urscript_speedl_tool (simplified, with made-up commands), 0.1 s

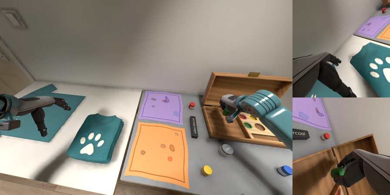R 408 435 361, 40 91 9, -12 -5 99, 23, tips 15 28 124, 22 66 125, 4 66 125. L -343 353 251, 0 100 0, -19 0 -98, 96, tips 15 12 123, 21 -106 124, 4 -106 125. Base. Head -14 43. Camera 523, 0 69 73, 100 0 0

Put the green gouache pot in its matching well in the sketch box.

right: speedl(in_tool([-0.227, -0.091, 0.095, 0.27, 0.01, 0.45]), a=5)
right: rq_move(234)
right: set_thumb([0.000, 0.000, 0.000])
right: set_index([0.000, 0.000, 0.000])
right: set_middle([0.000, 0.000, 0.000])
left: speedl(in_tool([0.000, 0.000, 0.000, 0.00, 0.00, 0.00]), a=5)
left: rq_move(0)
left: set_thumb([0.000, 0.000, 0.000])
left: set_index([0.000, 0.000, 0.000])
left: set_middle([0.000, 0.000, 0.000])
set_base([0.000, 0.000, 0.00])
set_head([0.00, 0.00])
